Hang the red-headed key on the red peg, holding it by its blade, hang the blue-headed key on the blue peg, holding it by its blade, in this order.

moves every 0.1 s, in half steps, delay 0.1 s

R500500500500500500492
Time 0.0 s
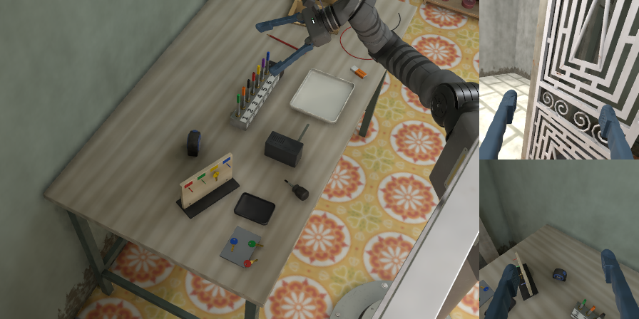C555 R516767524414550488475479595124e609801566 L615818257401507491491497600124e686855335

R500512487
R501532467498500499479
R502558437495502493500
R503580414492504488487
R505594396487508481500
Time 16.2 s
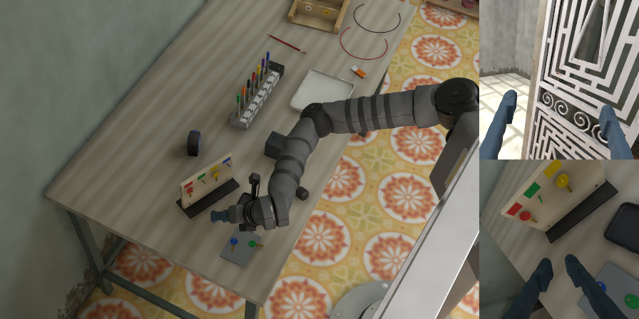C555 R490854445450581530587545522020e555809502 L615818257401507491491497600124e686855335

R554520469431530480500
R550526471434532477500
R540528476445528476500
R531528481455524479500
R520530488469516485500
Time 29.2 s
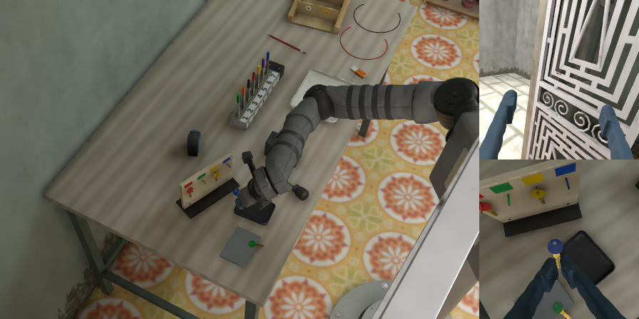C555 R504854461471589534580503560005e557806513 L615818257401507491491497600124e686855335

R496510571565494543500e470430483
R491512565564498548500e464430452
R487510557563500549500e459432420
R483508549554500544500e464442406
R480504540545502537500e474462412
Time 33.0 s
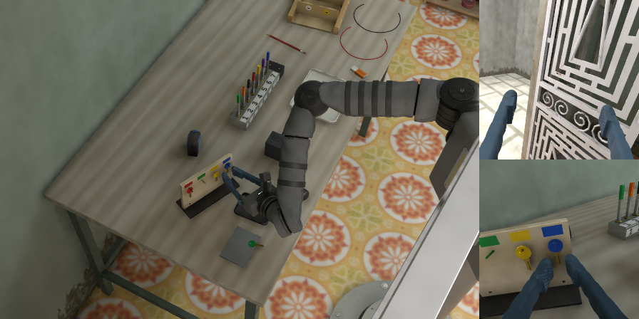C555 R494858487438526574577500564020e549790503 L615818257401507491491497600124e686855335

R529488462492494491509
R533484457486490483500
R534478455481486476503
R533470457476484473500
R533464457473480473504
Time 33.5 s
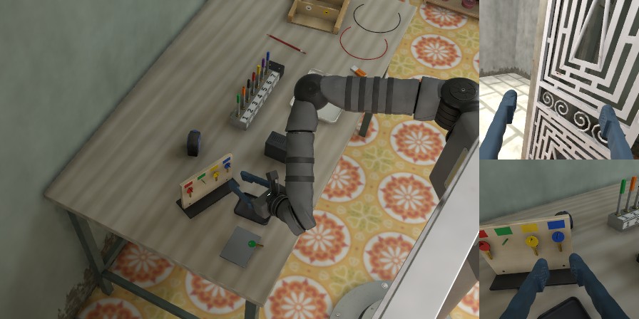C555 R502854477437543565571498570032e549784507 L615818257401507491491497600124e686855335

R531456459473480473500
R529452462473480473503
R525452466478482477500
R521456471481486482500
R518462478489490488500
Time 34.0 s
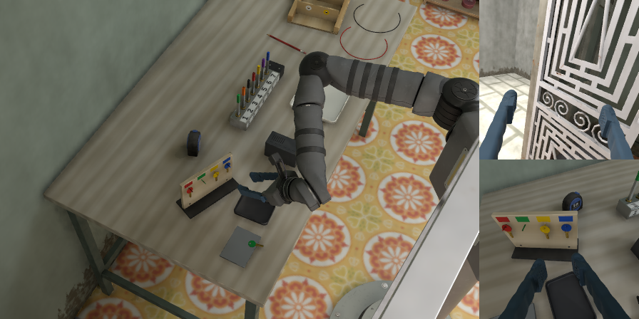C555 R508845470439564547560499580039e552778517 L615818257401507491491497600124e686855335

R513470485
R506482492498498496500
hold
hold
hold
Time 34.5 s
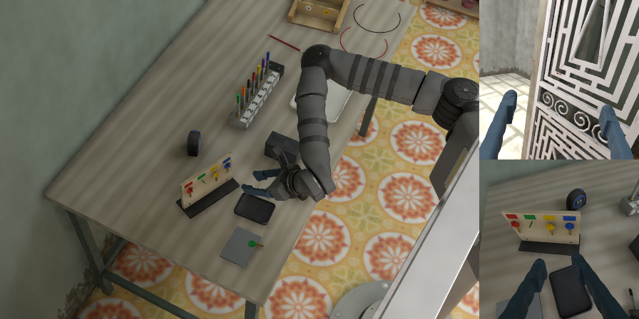C555 R510840467440568542558500582039e553774520 L615818257401507491491497600124e686855335

hold
hold
hold
hold
hold
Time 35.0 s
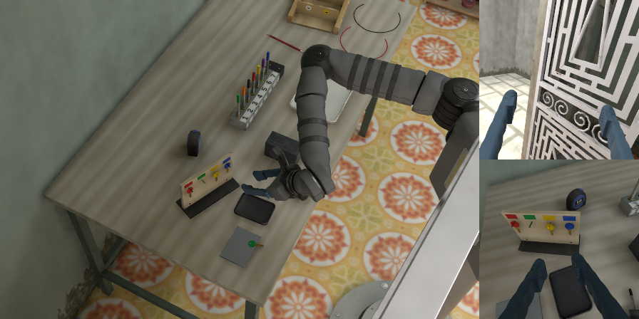C555 R510840467440568542558500582039e553774520 L615818257401507491491497600124e686855335

hold
hold
hold
hold
hold
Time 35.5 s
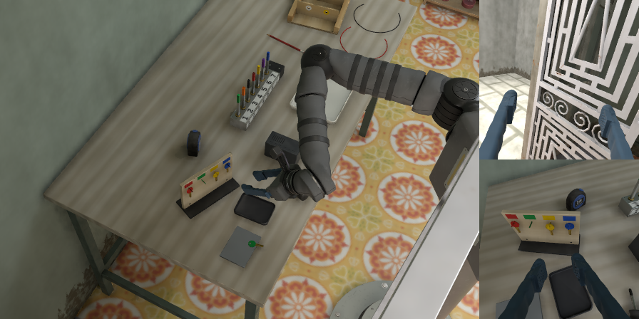C555 R510840467440568542558500582039e553774520 L615818257401507491491497600124e686855335

done
